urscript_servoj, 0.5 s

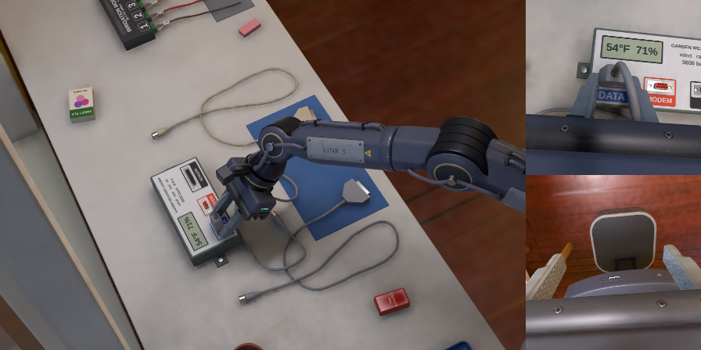R joints -39 30 9 86 -18 80 54, 374 48 320, 0 0 -100, 0 -100 0, 110. L joints 34 69 -23 29 -31 49 68, 540 746 60, 0 62 -79, 100 1 0, 31. Torso joints 536. Camera -210 931 1482, 48 -18 -86, -45 -89 -7
servoj([-0.6885, 0.5224, 0.1611, 1.5085, -0.3167, 1.3944, 0.9388]) # right
rq_move(0) # right
servoj([0.6004, 1.1987, -0.3930, 0.5054, -0.5461, 0.8628, 1.1948]) # left
rq_move(182) # left
set_torso([0.536])

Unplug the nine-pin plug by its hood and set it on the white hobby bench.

servoj([-0.6886, 0.5210, 0.1612, 1.5100, -0.3166, 1.3938, 0.9390]) # right
servoj([0.5991, 1.1874, -0.3913, 0.5090, -0.5451, 0.8686, 1.1877]) # left
rq_move(255) # left
